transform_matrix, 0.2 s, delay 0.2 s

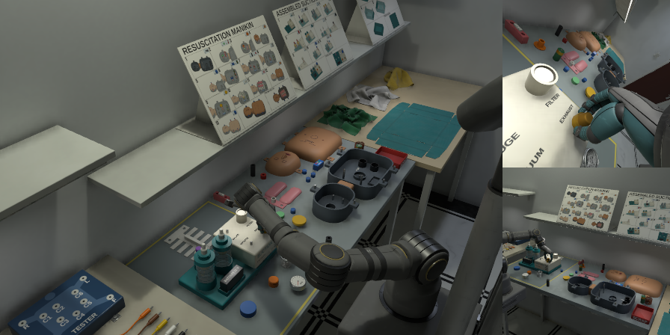R 518 3 100, 1 1 -100, -2 -100 -1, 20, tips 11 23 104, 20 54 105, 6 56 106. Base. Camera -68 885 1018, 49 -68 -55, -81 -58 0
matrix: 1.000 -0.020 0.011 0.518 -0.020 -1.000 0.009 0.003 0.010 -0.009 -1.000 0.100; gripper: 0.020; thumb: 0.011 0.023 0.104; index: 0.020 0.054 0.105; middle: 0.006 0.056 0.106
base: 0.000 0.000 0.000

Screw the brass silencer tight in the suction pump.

matrix: 0.908 -0.419 -0.004 0.516 -0.419 -0.908 -0.006 0.002 -0.001 0.007 -1.000 0.101; gripper: 0.024; thumb: 0.012 0.020 0.104; index: 0.021 0.055 0.105; middle: 0.005 0.058 0.106
